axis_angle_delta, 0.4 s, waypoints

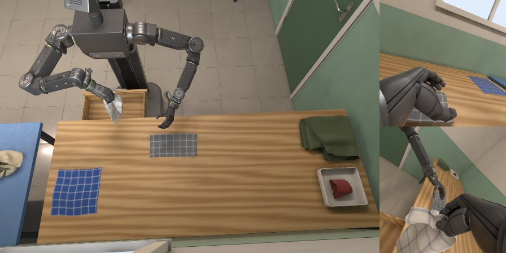R 402 34 1068, 3 8 -100, 31 95 9, 0, tips 14 37 103, 18 48 105, 3 46 104, -11 43 102, -24 45 92. L 489 278 916, 29 -82 -50, -96 -24 -16, 49, tips 13 -9 105, 17 -70 106, 4 -70 105, -10 -71 102, -23 -72 92. Base. Camera 1062 432 2217, -38 2 -92, 5 100 0

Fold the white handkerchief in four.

right position: 5.4 1.1 3.7; rotation: 0.31 -0.14 -0.94 6.6; thumb: 0.1 1.1 -0.6; index: -0.1 -1.0 -0.4; middle: 0.0 -0.1 -0.1; ring: 0.0 0.0 0.0; little: 0.0 0.0 0.0
left position: -1.8 -2.2 -0.1; rotation: -0.76 -0.04 0.65 17.5; gripper: 3.9; thumb: 0.0 -1.0 -0.1; index: 0.0 0.5 0.0; middle: 0.0 0.4 0.0; ring: 0.0 0.2 0.0; little: 0.0 0.2 0.0
base: 0.0 0.0 0.0
